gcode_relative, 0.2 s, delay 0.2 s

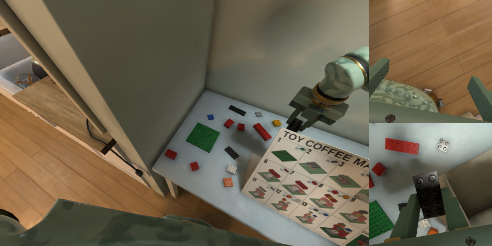R 479 -311 972, 7 -7 -100, -58 -81 1, 31. L -59 315 513, -20 30 -93, 84 55 0, 110. Base. Camera 139 12 1361, 58 10 -81, 16 -99 0

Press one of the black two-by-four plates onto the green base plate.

T1 G91 G1 X6.4 Y45.8 Z-11.8 A0.1 B0.1 C1.7 S22.9
